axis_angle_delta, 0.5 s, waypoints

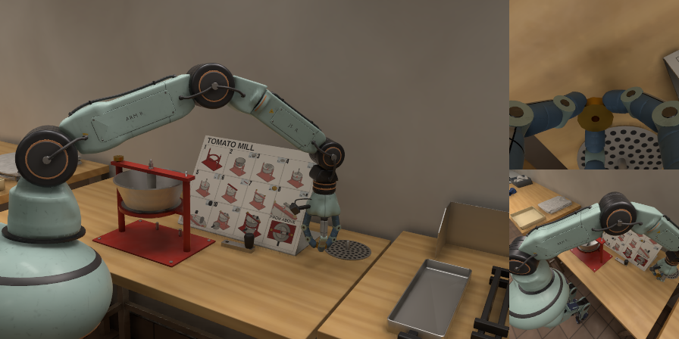R 470 -420 61, 0 0 -100, 87 50 0, 20, tips 0 -16 145, 15 8 146, -19 12 146. Base. Camera -696 -895 616, 83 49 -27, 51 -86 3

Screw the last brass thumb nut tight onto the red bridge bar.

position: 0.2 0.8 1.4; rotation: 0.02 0.03 1.00 3.0; thumb: 0.0 2.8 -1.9; index: -3.5 -1.7 -2.8; middle: 3.6 -2.3 -3.1
base: 0.0 0.0 0.0
